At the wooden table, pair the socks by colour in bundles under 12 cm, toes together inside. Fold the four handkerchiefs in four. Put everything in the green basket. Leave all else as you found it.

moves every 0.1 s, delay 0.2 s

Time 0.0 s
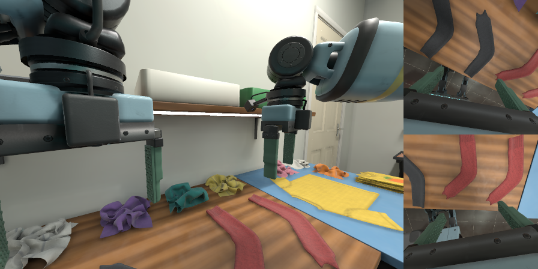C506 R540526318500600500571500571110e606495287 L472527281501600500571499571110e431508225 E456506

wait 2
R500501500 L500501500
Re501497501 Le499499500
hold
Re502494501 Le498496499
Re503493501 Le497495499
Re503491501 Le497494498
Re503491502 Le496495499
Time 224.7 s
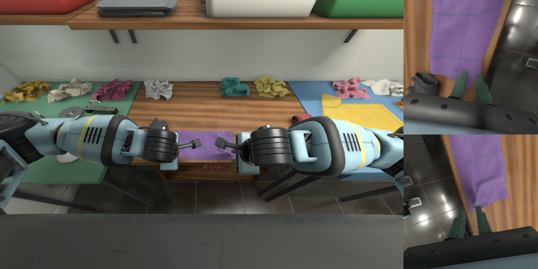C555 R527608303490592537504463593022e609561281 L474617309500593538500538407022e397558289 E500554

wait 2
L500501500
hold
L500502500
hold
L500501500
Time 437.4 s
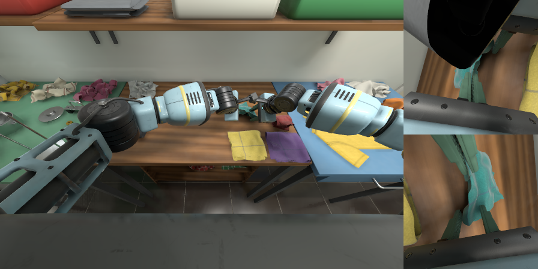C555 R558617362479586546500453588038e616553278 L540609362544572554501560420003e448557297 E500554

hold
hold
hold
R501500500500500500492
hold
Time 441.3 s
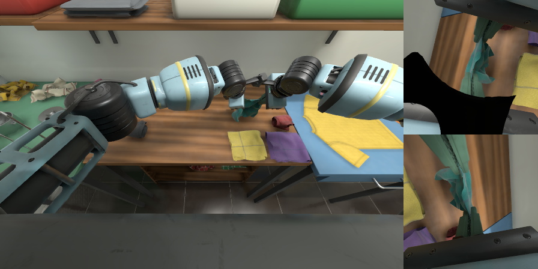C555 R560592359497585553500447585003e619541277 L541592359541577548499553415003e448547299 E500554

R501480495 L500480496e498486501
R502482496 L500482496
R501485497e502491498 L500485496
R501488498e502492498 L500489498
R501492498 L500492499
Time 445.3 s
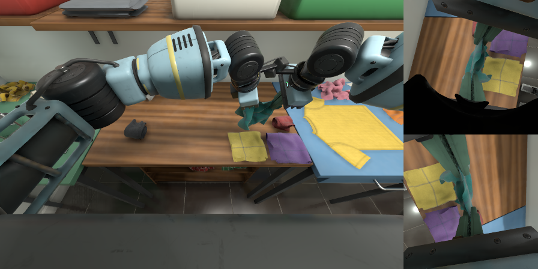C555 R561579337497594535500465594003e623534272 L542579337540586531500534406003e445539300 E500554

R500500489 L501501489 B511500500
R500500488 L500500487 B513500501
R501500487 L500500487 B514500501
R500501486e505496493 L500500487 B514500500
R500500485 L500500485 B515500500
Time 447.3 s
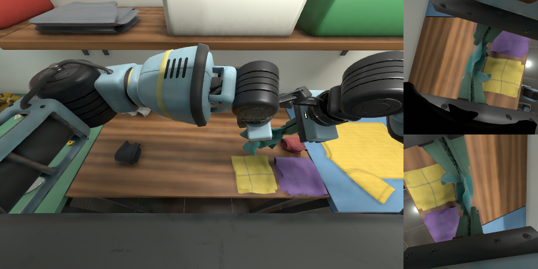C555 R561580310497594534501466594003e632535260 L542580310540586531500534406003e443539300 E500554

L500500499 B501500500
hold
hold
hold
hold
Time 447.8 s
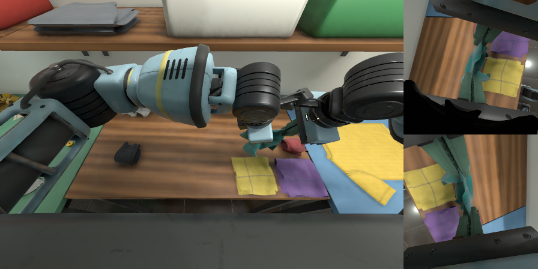C555 R561580309497594534501466594003e633535260 L542580309540586531500534406003e443539300 E500554

hold
hold
hold
hold
hold
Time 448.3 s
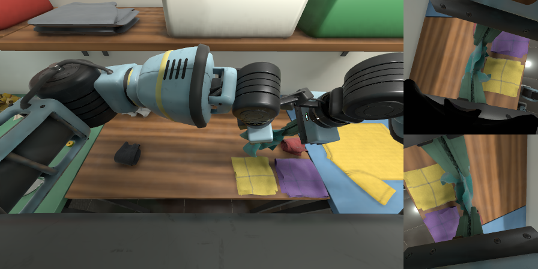C555 R561580309497594534501466594003e633535260 L542580309540586531500534406003e443539300 E500554

R500504502 L500504502
R500508504499500500500 L500508504499500500500
R501511507 L500511507
R501513509499500500500 L499513509498500500500
R500515511498499501500 L499516511
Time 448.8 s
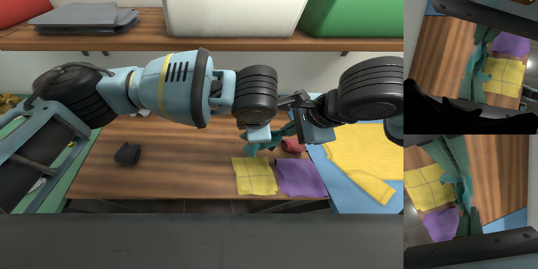C555 R561583311498594533501467594003e632536260 L542583311540586530500533406003e443541300 E500554

R500516512 L499517513499500500500
R501516513499500500500 L500515513499500499500
R501514514 L500514514
R500513515 L500513515
R500513515 L500513516
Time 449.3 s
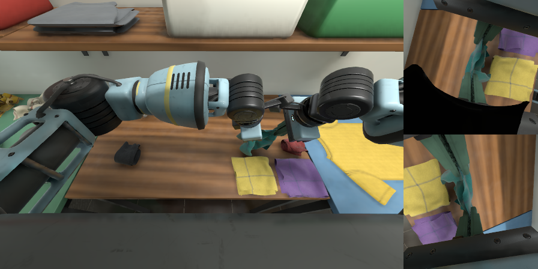C555 R561591318497595531501469595003e630539263 L542591318541587528500531405003e442546300 E500554

R501512516 L500512516
R501511517 L500512517
R500511518 L500511517
R501511517 L499511517
R501511517e493502508 L499511517
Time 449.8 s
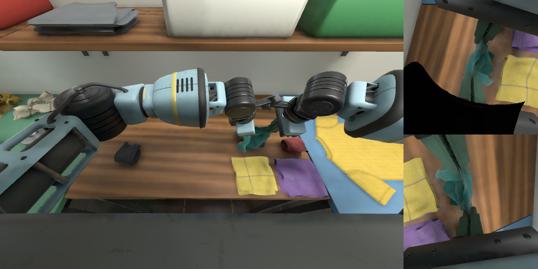C555 R561598327497595531501469595003e627543268 L542598327541587528500531405003e443550300 E500554

R501512517e492501509 L500512517
R500512516 L500512517
R500512516 L500513517
R500512516 L500512516
R500513516 L500513516
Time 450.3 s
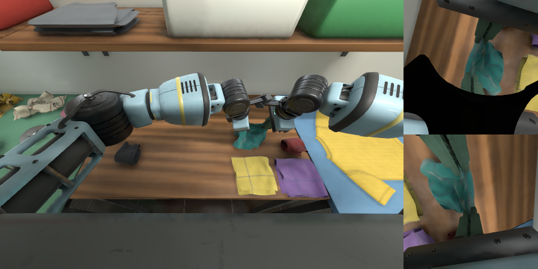C555 R562605336497595531501469595003e624545272 L542605337541587528500531405003e445554299 E500554

R501512517 L499512516e507503499
R500511516 L499512516e508502499
R500511516 L500511517500500501500
R500511517500500500500 L500512517499500501500
R501511517499500500500 L499511517498500500500
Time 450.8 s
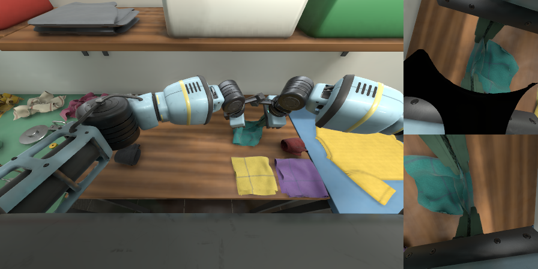C555 R562612345496595531501469595003e619548276 L542611346541587528500531405003e450556298 E500554

R500511516498500500500 L499511516498500500500
R500509515497500500500 L500509515498500500500
R501508513497500500500 L500508513498500500500
R501506509497500499500 L500506510497500500500
R500504506498500499500 L500505507497499500500
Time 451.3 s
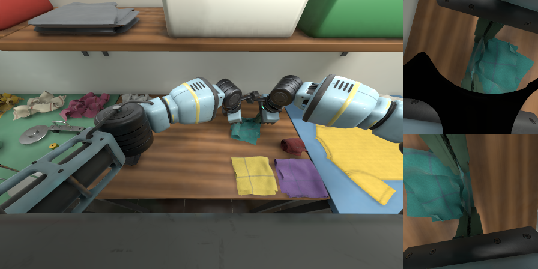C555 R562617354496596527501473596003e613551281 L542617354541588524499527404003e458559295 E500554

R500502503499500500500
L499502501
hold
hold
R501500503499500500515 L499501503500500501515
R501498505499500500523 L499499505500500501523
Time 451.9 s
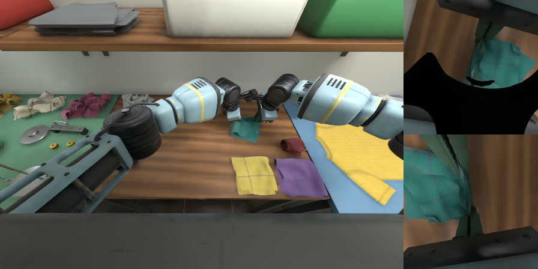C555 R562618356496597525501475597003e611551283 L543617356541588522500524403003e461559294 E500554

R500497506 L500497505
R500496505 L500496504
R500496503 L501496503
R500497501
L500499500
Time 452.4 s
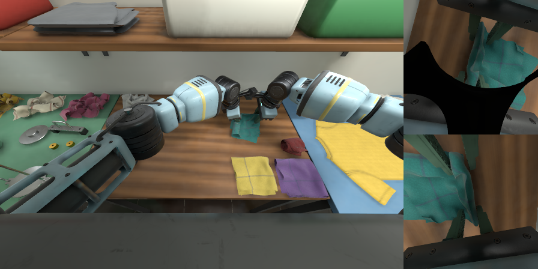C555 R562617358496597524501476597026e609551284 L542617358541589522500524403026e464558293 E500554

hold
hold
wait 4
R500500499
hold
hold
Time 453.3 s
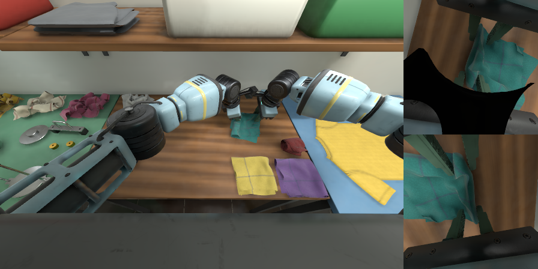C555 R562616358496597524501476597026e610550284 L542616358541589522500524403026e464558293 E500554

hold
R500494501504500500500 L499495501503500500500
R500489502508500500500e509493495 L499489502506500500500
R499485502511500500500 L497485502507500500500
R500484501511500500500 L496484501508500500500
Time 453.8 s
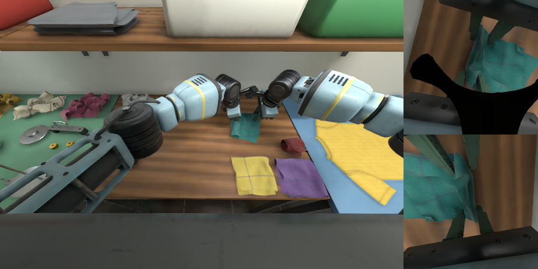C555 R562613358497595530501470595026e612549282 L542613358541588526500529404026e461557295 E500554

R501483500509500500500 L495483499508500500500e478489507
R502485496507500500500 L493485495508500500500
R503487491506499501500 L492486491507500501500
R505488486505499502500 L491488486506500502500
R507488482504499502500 L489488482506499502500
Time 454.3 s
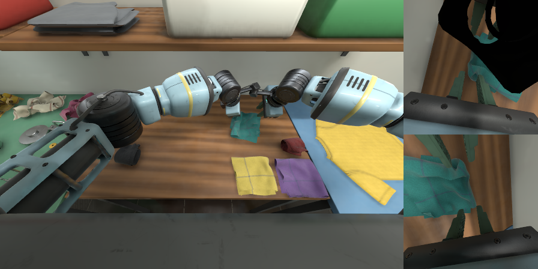C555 R563605356496589545500455589026e618546277 L539605356540583539500543410026e449552298 E500554

R508491479503499502500 L488491478505499502500
R508494478502499502500 L488494478503499502500
R508497478501499502500 L489496479501499502500
R506498483501499502500 L491499483500499502500
R504499488500499502500 L494500488500499502500
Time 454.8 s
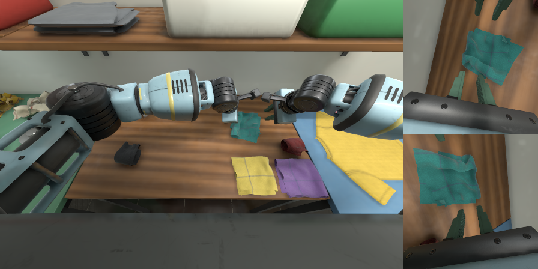C555 R567601345492586550501450587026e628545266 L532600345536581546500550413026e438549300 E500554

R502500494 L497500494
hold
L500500500
Le500496500
hold
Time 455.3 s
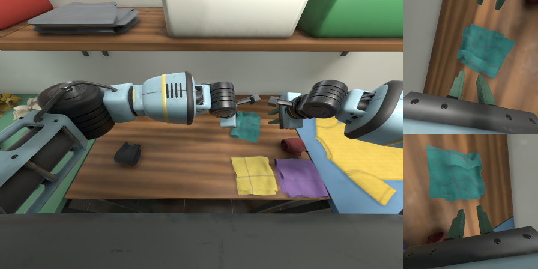C555 R568600342490586550501450587026e630545263 L530600342534581547499550413026e436549300 E500554

L500500500
hold
hold
R496502496498501500500 L496499498500500499500
R492504492495503499503 L490497496500501498500
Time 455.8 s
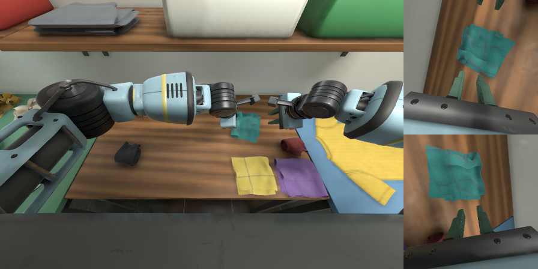C555 R568601342490586550501450587026e630545263 L531601342534582547499550413026e436548300 E500554

R488507489492505499500 L485496493500502498500
R486509487491506499500 L482495491500502498500
R485510485490506499500 L479495490500501497500
R484511485489506500503e487499516 L478495489500501497500
R485512487489507500500 L477495488500502497500
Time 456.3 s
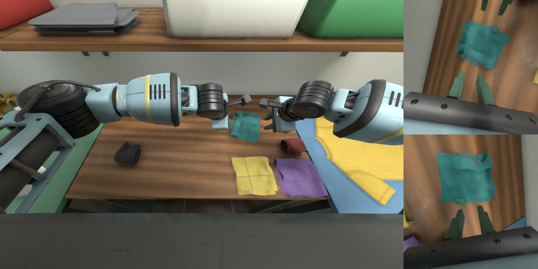C555 R562605336495593538508463592029e626546269 L522598338539580546500550413026e424548300 E500554

R488511489490506499500 L477495488
R491511492491505499500 L478496487500501499500e475495494
R492512494492505499500 L479496486
R493512496492505500500 L478496486
R495512498493504500500 L478496486
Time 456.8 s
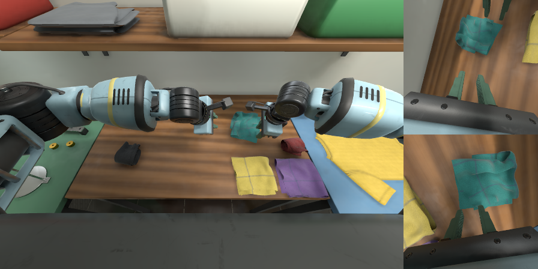C555 R555611330500598520518480596032e619547277 L510596331543578545499550414026e409547296 E500554

R496512499494504499500 L479496485
R497513498494504499500 L480497485
R497512498495503500500 L481498486
R498510499496502500500 L484498487
R499507500497502500500 L488498490
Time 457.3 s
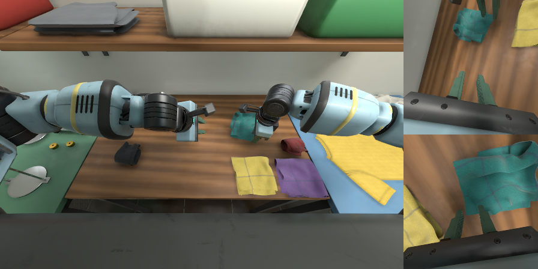C555 R553618329501600508525492596032e614550280 L498594323543578545499550414026e397546291 E500554

R500505500 L492499493
hold
L499500499
R500500500
hold
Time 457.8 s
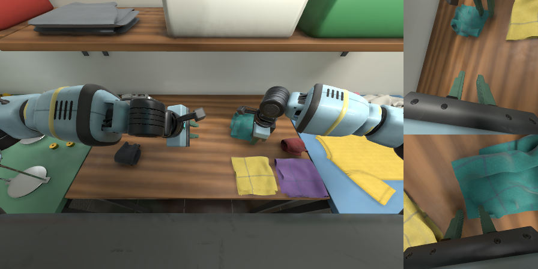C555 R553620329501600506527494596032e613552281 L494593320543578545499550414026e393546289 E500554

hold
R500501500
R500503500
R500503500
R500503500
R500502500
R500503500
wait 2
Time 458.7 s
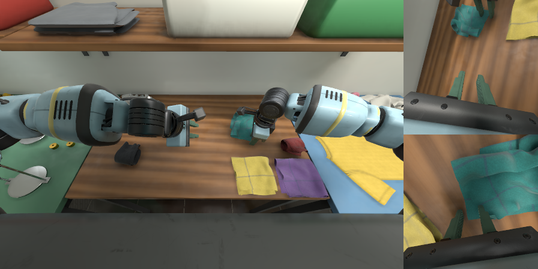C555 R553621329501600506527494596032e613552281 L494593320543578545499550414026e393546289 E500554

hold
R500502500500500500496
R501502501
R501502504500500500495
R502502505
R501502504501500499494
R501502504
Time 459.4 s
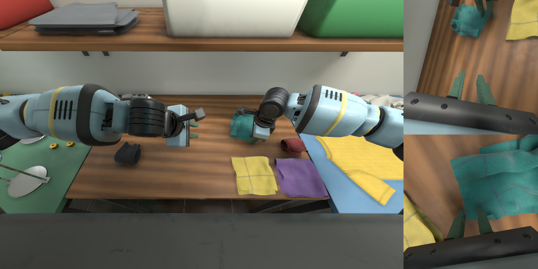C555 R553621330501600505527495596023e613552281 L494593320543578545499550414026e393546289 E500554

R501502503500500500494
R501502504
R501502503
R501503502
R501502501500500500493
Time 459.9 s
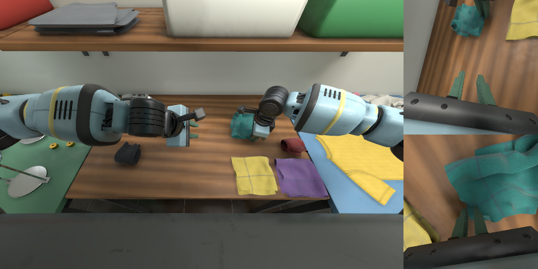C555 R553621331501600505527495596013e612552282 L494593320543578545499550414026e393546289 E500554

R501502500500500500493
R501504500
hold
R501503500
hold
hold
R501502500
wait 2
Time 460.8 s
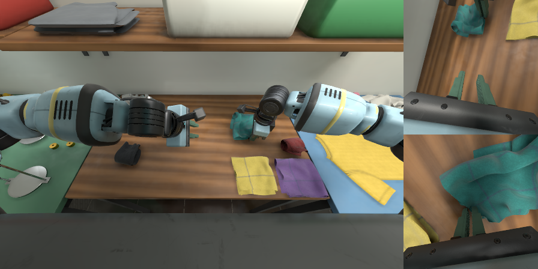C555 R553621332501600506527494596007e612552282 L494593320543578545499550414026e393546289 E500554

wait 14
R500503500
hold
hold
hold
hold
hold
R501502500
hold
hold
R500503500
hold
hold
hold
hold
hold
hold
R501502500
hold
hold
R500503500
hold
hold
hold
hold
hold
hold
hold
R500502500
hold
hold
hold
hold
R500501500
R500500500
R501499500
R501497500500500500490
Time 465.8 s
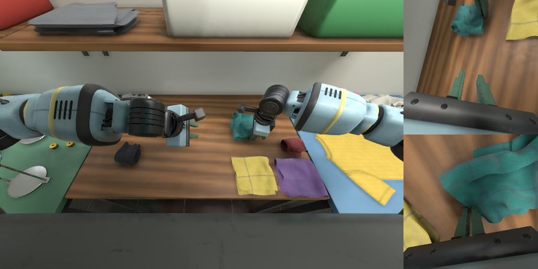C555 R553620332501600505527494596006e612552282 L494593320543578545499550414026e393546289 E500554

R500495500
hold
hold
hold
hold
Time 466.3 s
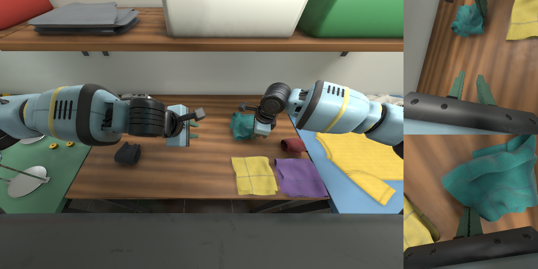C555 R553619332501600505527494596002e612551281 L494593320543578545499550414026e393546289 E500554

hold
R500495499503500500500 L497500500501501498500
R499490499507499500500 L493499500502502497500
R498485499510498500500 L490498500503503495500
R498483499512497500500 L488497501503503494503
R497480499514497500500 L485497502504504494500
R497479499515497499500 L484496501504504494503e476499481
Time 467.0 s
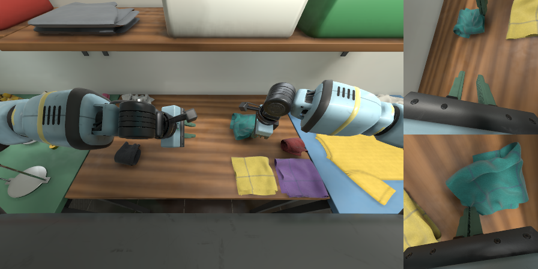C555 R553613331501598519524481595002e616549279 L490592320549574546500553416026e386547284 E500554

R495479499514497499500 L484497501503503495500
R494480499513497499500 L484497502502502496500
R493480500512496499500 L484498502
R492480500512496499500e501493499 L485498503500500499504
R489480500512496498500e499493502 L485497503
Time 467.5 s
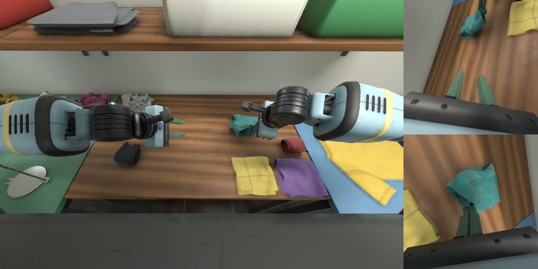C555 R550601330501590544518456588002e620546275 L481590321558567547500558418029e375547275 E500554

R486481500511496498500e494494506 L484497503
R482482501510497498500 L484497504
R481481501511497497500 L485497505500500500504
R479481501510497497500 L485497505
R479484500509497497500 L486498504
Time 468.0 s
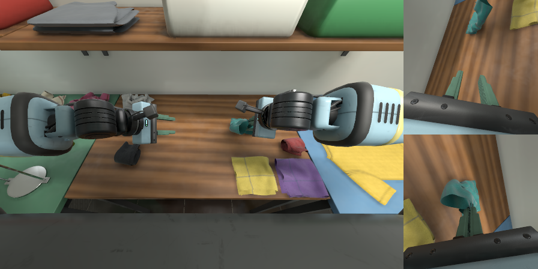C555 R542590331501578562510438578002e617543279 L473589323558567547500558418037e369544268 E500554

R478485500508497498500 L488498503
R479486499506498498500 L489499503500500500503
R480487499505499498500 L490500503
R479488499505499499500 L490500502
R479489499504499499500e481493512 L491500501
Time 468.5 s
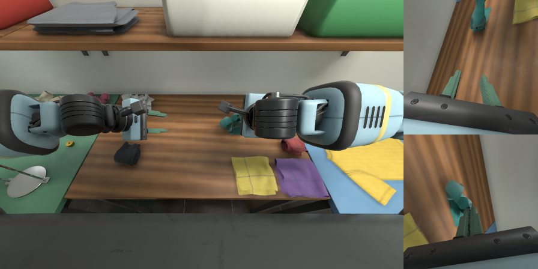C555 R530582330501569572504428569002e607541287 L466588325558567547500558418040e366543264 E500554

R479489498504499499500 L492500501
R479490498503499499500 L493500502
R478491498503499499500 L493501502500500500503
R477491498503500500500 L493500501
R477492498502500500500 L494500501500500500504
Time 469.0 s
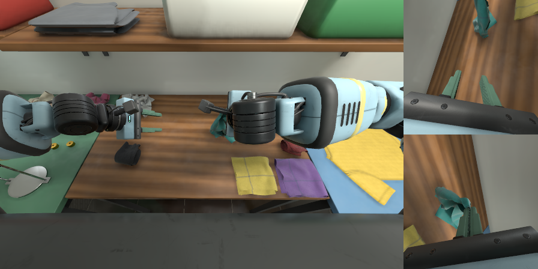C555 R519577330501564577501423564002e595539293 L462588326558567547500558418040e364543261 E500554

R479494498502499499500 L495500501
R482495498e479495506 L497500500
R486497498e486495505 L498500500
R490498499
L499500500
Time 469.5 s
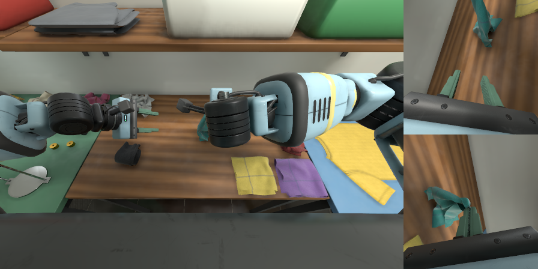C555 R508573328501562579501421562002e584537297 L460588326558567547500558418044e363542259 E500554

hold
R500500499
hold
R499500500
hold
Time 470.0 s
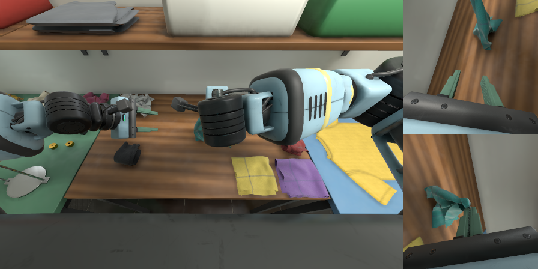C555 R507572328501562579501421562002e582536298 L459588326558567547500558418044e363542258 E500554

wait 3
B499500500
B491502500
B477504499
B462507499
B451508499
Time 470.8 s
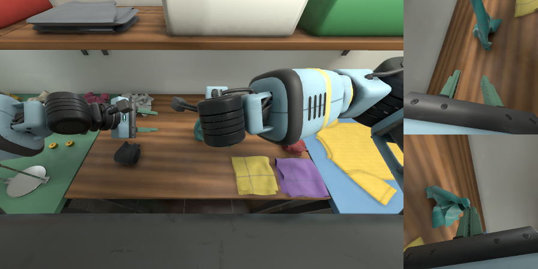C555 R507573328501562578501422562002e582536294 L459588326558567547500557418044e362542255 E500554

B447509499
B452509498
B461507499
B475504499
B491502500
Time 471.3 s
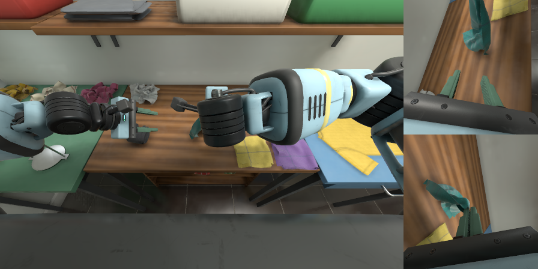C555 R507572328501561579500421561002e582537296 L459587326558566547500558418044e362542257 E500554

hold
hold
hold
hold
hold
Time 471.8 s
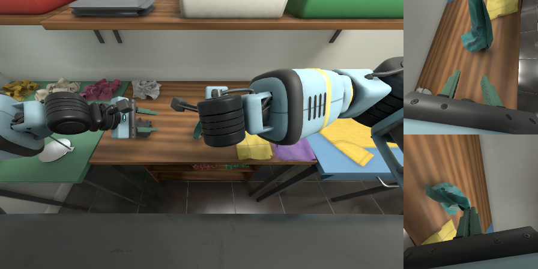C555 R507573328501562578500421562002e582536297 L459588326558567547500558418044e363542258 E500554

hold
hold
hold
hold
hold
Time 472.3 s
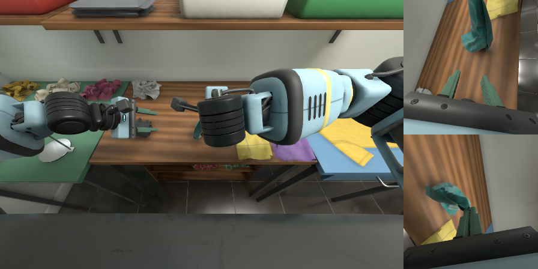C555 R507572328501562579500421562002e582536297 L459588326558567547500558418044e363542258 E500554

hold
hold
R500496499 L501500500498502497500
R500491499 L503500500495504493500
R500486499499500500500 L504500501492505490500
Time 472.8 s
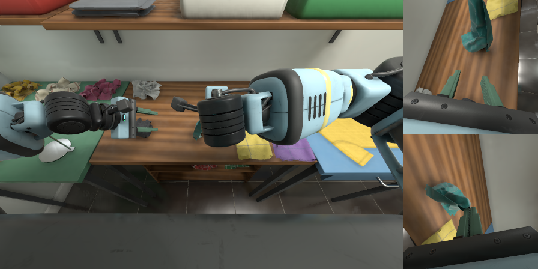C555 R507572328501562579501421562002e582536298 L459588326558566547500557418044e362542258 E500554

R501483498 L505501502491506488500
R501480498499500500500 L506500502491507487500
R501479498498499500500 L506499502491507487500
R502477498e503483497 L506499501491506488500
R502477498e503476497 L505500501493505490500
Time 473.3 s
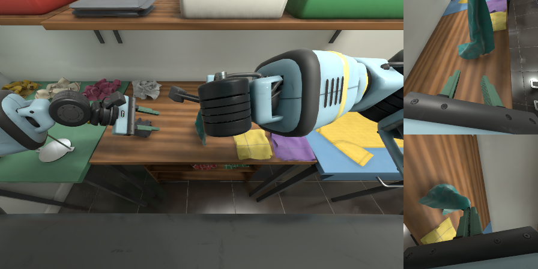C555 R507563327500563577500423563002e583531297 L462588327576559529501544410044e363546259 E500554

R502477498e501474495 L504500501496503493500
R503477498e503479495 L504501499497502496500
R503472498500500500500e504481495 L504498500
R503476499e503480494 L503503500
R503475499e504474491 L502502500
